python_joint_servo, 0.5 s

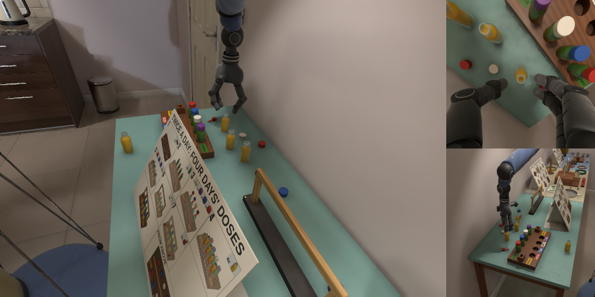R joints 97 19 -116 81 -68 10 40, 866 -69 123, 0 0 -100, -39 92 0, 50, tips 0 -37 177, 15 36 178, -15 36 178. Torso joints 759. Camera 337 -680 543, 51 59 -62, 79 -62 6
arm.servo_j([1.697, 0.323, -2.022, 1.420, -1.182, 0.175, 0.700])
arm.gripper.move(0.050)
arm.move_thumb(0.000, -0.037, 0.177)
arm.move_index(0.015, 0.036, 0.178)
arm.move_middle(-0.015, 0.036, 0.178)
torso.move(0.759)

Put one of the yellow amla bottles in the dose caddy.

arm.servo_j([1.622, 0.309, -2.036, 1.374, -1.139, 0.130, 0.677])
arm.gripper.move(0.046)
arm.move_thumb(0.000, -0.036, 0.176)
arm.move_index(0.015, 0.033, 0.178)
arm.move_middle(-0.015, 0.033, 0.178)
